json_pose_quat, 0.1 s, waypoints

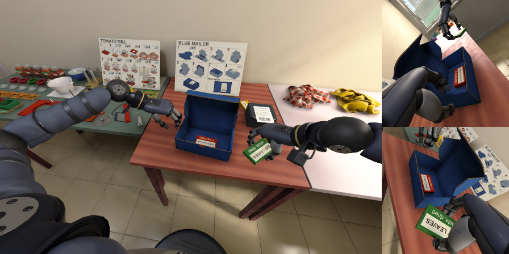R 456 -128 119, 7 3 -100, 66 74 7, 52, tips 15 11 125, 24 78 126, 6 78 126, -10 41 61, -22 40 55. L 486 208 113, 14 -25 -96, -27 92 -28, 28, tips 15 -25 124, 24 -68 125, 6 -68 125, -10 -41 65, -21 -39 59. Base. Camera 127 22 522, 66 19 -73, 28 -96 0
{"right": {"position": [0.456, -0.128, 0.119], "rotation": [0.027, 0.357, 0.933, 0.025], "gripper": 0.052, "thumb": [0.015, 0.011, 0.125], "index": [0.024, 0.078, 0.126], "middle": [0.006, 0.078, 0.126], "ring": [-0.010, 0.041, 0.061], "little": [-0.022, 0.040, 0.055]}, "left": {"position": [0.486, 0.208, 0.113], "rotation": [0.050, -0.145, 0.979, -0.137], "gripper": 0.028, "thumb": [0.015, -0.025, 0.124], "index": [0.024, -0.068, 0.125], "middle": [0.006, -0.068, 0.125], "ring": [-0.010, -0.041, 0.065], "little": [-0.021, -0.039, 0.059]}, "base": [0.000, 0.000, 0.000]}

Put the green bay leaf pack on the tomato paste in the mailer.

{"right": {"position": [0.449, -0.068, 0.122], "rotation": [0.036, 0.500, 0.865, 0.033], "gripper": 0.038, "thumb": [0.015, 0.016, 0.124], "index": [0.024, 0.076, 0.125], "middle": [0.006, 0.076, 0.125], "little": [-0.021, 0.040, 0.055]}, "left": {"position": [0.488, 0.228, 0.117], "rotation": [0.015, -0.284, 0.949, -0.135], "thumb": [0.015, -0.024, 0.124], "index": [0.023, -0.069, 0.125], "ring": [-0.010, -0.040, 0.065], "little": [-0.021, -0.039, 0.060]}}
